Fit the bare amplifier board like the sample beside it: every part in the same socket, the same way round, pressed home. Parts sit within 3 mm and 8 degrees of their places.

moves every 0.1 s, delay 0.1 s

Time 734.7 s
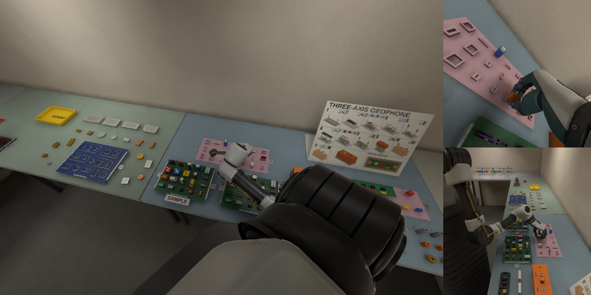C552 R523671370518598502510496599009t515535624i523559625m506558625r490540558l479540553e560626278 E459552

R476486503500455500500r499501499l500501499
R477489500500451500500
R479490496500450500500
R482491492500452501500t500511497r500501499l500501499
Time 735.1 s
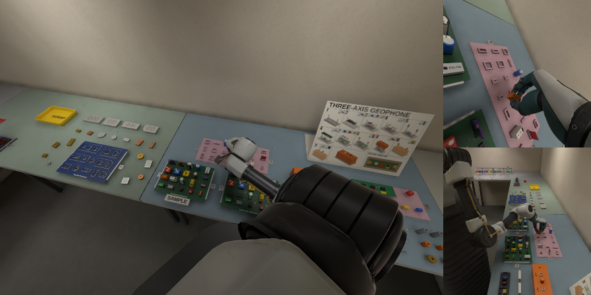C552 R514666371513598513446496584009t515535624i523559625m506558625r490541557l478541552e574618284 E459552

R485492489500454501500
R489493486500455500500
R491493483499457500500
R493494480499457501500
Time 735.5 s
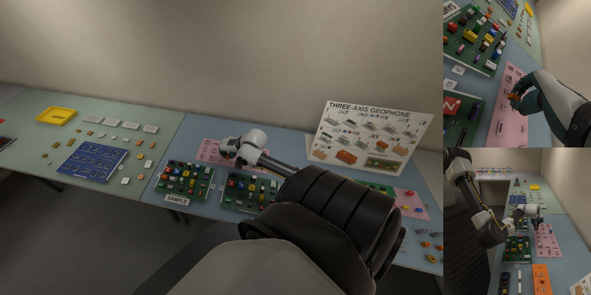C552 R508664366503598519405497531009t515535624i523559625m506558625r490542556l478542551e585603296 E459552

R495495477499457501500
R497495474499456500500
R499496468499454500500
R501497464499453500500
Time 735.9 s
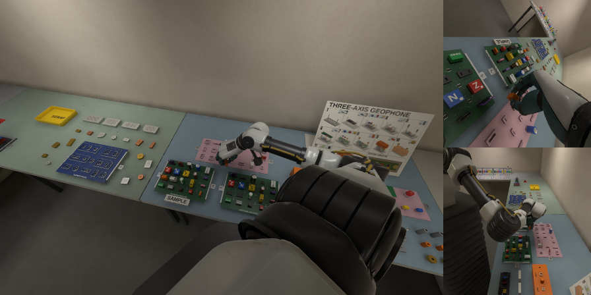C552 R506662357492598517403497475009t515535624i523559625m506558625r490542556l478542551e587596303 E459552

R504499460499452500500
R506503457499453500500
R507508457499457499500
R507512462499463499500
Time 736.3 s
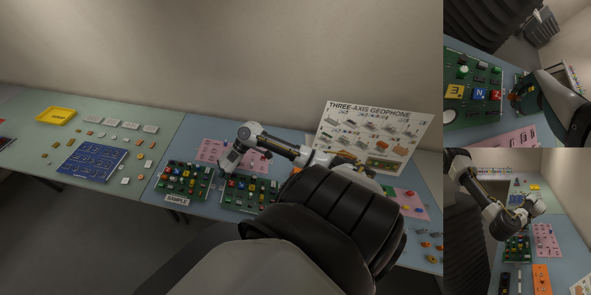C552 R508663338483598507449497414009t515535624i523559625m506558625r490542556l478542551e580605301 E459552

R505517474499476499500
R503518486499488499500
R501511495
R500503499
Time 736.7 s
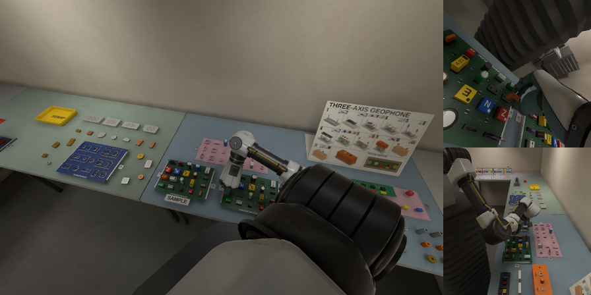C552 R510670328482598501477496403009t515535624i523559625m506558625r490542556l478542551e573614295 E459552

hold
hold
R499500499500498500500
R499500498500497500500
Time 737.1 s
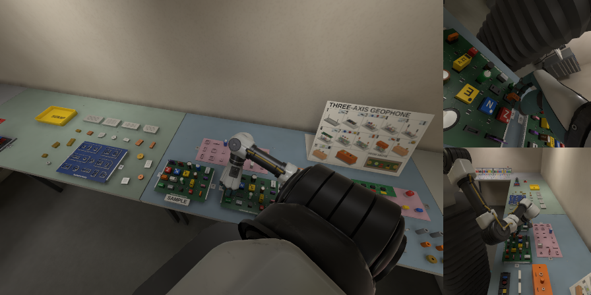C552 R510671328482598500477496403009t515535624i523559625m506558625r490542556l478542551e572614295 E459552

R499500499
R499501500
R499503500
R499504499
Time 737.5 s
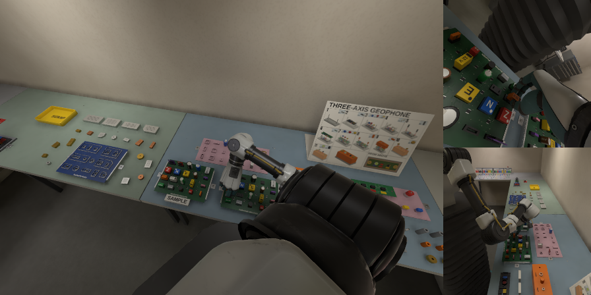C552 R510671328482598500479496402009t515535624i523559625m506558625r490542556l478542551e571615294 E459552

R499503499
hold
hold
R499505500t502520493i499491497m500491496l501499501
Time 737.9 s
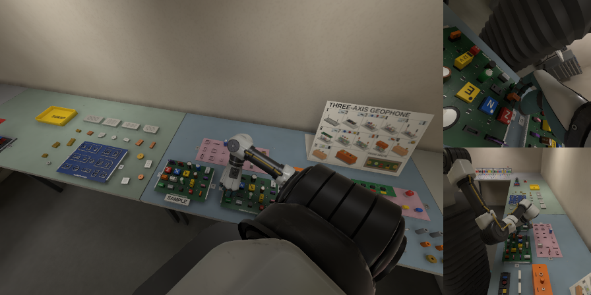C552 R510672328482598500480496402008t514535624i523558625m506558625r490542556l478542551e571616294 E459552

R499507499t504531486i498485495m500485493r500501501
R499509499t504534483i497484494m499483492r500501500
R500511500i497484493
R500512500t505533483m499483491l500500499
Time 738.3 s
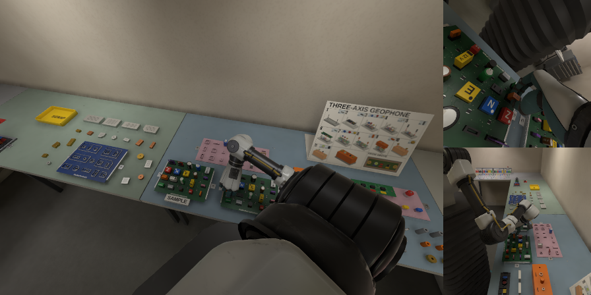C551 R510673328482598500480496402007t514536624i524558625m506558625r490543557l479541552e570616294 E459552

R498511500i497484493
R499511500
hold
hold
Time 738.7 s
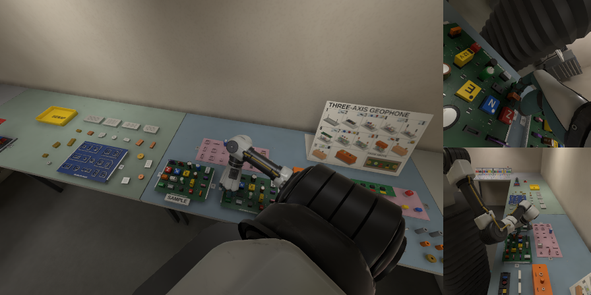C551 R510674329482598500480496402006t515536623i524557625m510557624r490543556l478541551e569617295 E459552

R500505500
R499500499t503526489i498488495m496487494
R499500499t501509497i499496498m498496498
Rt500499500i500501500m501501500
